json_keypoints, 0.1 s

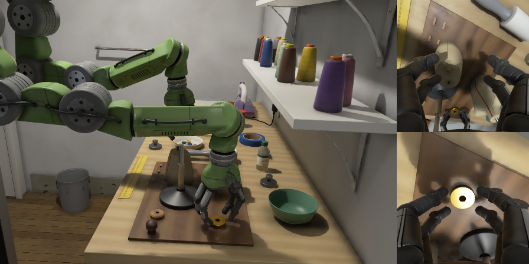R 611 -224 942, -1 0 -100, -97 -26 1, 42, tips 18 -29 146, 18 29 147, -18 29 147, -18 -29 147. L 542 78 1063, 14 4 -99, 96 26 14, 72, tips 19 44 146, 18 -44 147, -18 -43 146, -18 44 147. Base. Camera 460 -918 1410, 13 94 -33, 99 -12 4
{"right": {"points": [612.0, -223.8, 1061.8, 640.8, -215.8, 941.6, 580.9, -231.8, 942.1], "thumb": [18.4, -29.1, 146.4], "index": [18.4, 28.9, 146.7], "middle": [-18.4, 28.7, 146.9], "ring": [-18.4, -28.8, 146.9]}, "left": {"points": [526.0, 73.7, 1181.6, 586.1, 90.0, 1069.2, 498.5, 66.5, 1056.3], "thumb": [18.8, 44.0, 146.3], "index": [18.4, -43.6, 146.6], "middle": [-18.4, -43.3, 146.2], "ring": [-18.4, 43.7, 146.5]}, "base": [0.0, 0.0, 0.000]}

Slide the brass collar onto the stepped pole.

{"right": {"points": [612.0, -224.7, 1047.8, 641.5, -216.8, 927.7, 581.5, -232.8, 927.9], "thumb": [18.4, -29.2, 146.3], "middle": [-18.4, 28.6, 146.9], "ring": [-18.4, -28.7, 146.8]}, "left": {"points": [526.0, 73.6, 1182.0, 586.3, 90.0, 1069.6, 498.4, 66.5, 1056.7], "thumb": [18.8, 44.2, 146.3], "middle": [-18.4, -43.6, 146.2]}, "base": [0.0, -0.1, 0.000]}
